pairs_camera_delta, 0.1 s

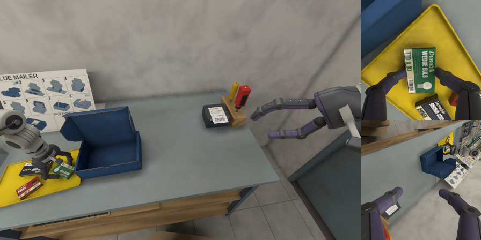R 194 13 352, -67 29 68, -70 -53 -47, 64, tips 0 -41 146, 0 40 147. L -501 212 670, 0 68 73, -34 69 -64, 46, tips 0 31 146, 0 -31 146. Base. Head 6 47. Camera 1508, 0 -68 -73

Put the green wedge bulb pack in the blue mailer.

R: position x=+0 y=+0 z=+0 rotation rx=+0.0 ry=+0.0 rz=+0.1 grip=+1 thumb thumb_x=+0 thumb_y=+0 thumb_z=+0 index index_x=+0 index_y=+0 index_z=+0 | L: position x=-1 y=-13 z=-14 rotation rx=-0.1 ry=-0.3 rz=-0.4 grip=-15 thumb thumb_x=+0 thumb_y=-17 thumb_z=-5 index index_x=+0 index_y=+24 index_z=-7 | base forward=+0 left=+0 turn_left=+0.0 | head pan=+0.1 tilt=-0.1
